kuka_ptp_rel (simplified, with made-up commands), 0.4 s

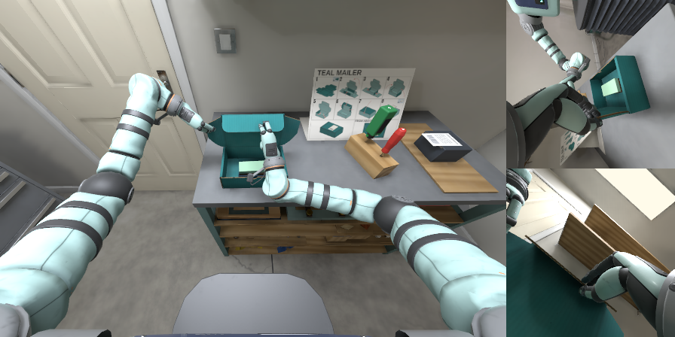R joints 52 31 -69 97 -48 -83 134, 568 -28 199, 98 17 -11, 11 2 99, 6, tips 12 29 104, 18 46 107, 4 49 108. L joints 59 28 -6 63 126 -122 -77, 594 152 175, 48 -43 -76, 67 74 0, 2, tips 13 -28 104, 18 -39 104, 4 -47 104. Torso joints 284. Base. Head 0 46. Camera 116 0 546, 63 0 -78, 0 -100 0

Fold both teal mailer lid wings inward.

R: PTP_REL {A1 0.41, A2 2.67, A3 3.23, A4 9.63, A5 12.90, A6 1.77, A7 -12.32}
R: GRIP(18.3)
R: SET_thumb({thumb_x 0.6, thumb_y -9.6, thumb_z 0.6})
R: SET_index({index_x 0.2, index_y 12.8, index_z -0.8})
R: SET_middle({middle_x 0.3, middle_y 12.4, middle_z 0.0})
L: PTP_REL {A1 -0.07, A2 0.03, A3 -0.01, A4 0.22, A5 0.03, A6 0.01, A7 0.12}
L: GRIP(0.0)
L: SET_thumb({thumb_x 0.2, thumb_y -1.1, thumb_z -0.2})
L: SET_middle({middle_x 0.0, middle_y -0.9, middle_z 0.9})
